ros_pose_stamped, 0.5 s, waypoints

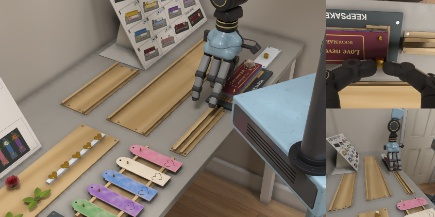R 472 76 53, -2 3 -100, -53 85 4, 8, tips 0 -18 158, 30 108 170, 0 13 161, -30 94 176. Camera -551 719 853, 73 -33 -60, -41 -91 -1
pose: {position: {x: 0.4723, y: 0.0756, z: 0.0533}, orientation: {x: 0.277, y: -0.961, z: -0.018, w: 0.006}}
gripper: {position: 0.0080}
thumb: {thumb_x: 0.0000, thumb_y: -0.0181, thumb_z: 0.1584}
index: {index_x: 0.0303, index_y: 0.1081, index_z: 0.1702}
middle: {middle_x: 0.0000, middle_y: 0.0133, middle_z: 0.1606}
ring: {ring_x: -0.0303, ring_y: 0.0941, ring_z: 0.1761}

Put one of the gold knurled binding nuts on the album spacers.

pose: {position: {x: 0.4747, y: 0.0756, z: 0.0538}, orientation: {x: -0.268, y: -0.963, z: -0.019, w: -0.004}}
gripper: {position: 0.0000}
thumb: {thumb_x: 0.0000, thumb_y: -0.0089, thumb_z: 0.1534}
index: {index_x: 0.0303, index_y: 0.1076, index_z: 0.1700}
middle: {middle_x: 0.0000, middle_y: 0.0009, middle_z: 0.1531}
ring: {ring_x: -0.0303, ring_y: 0.0951, ring_z: 0.1761}
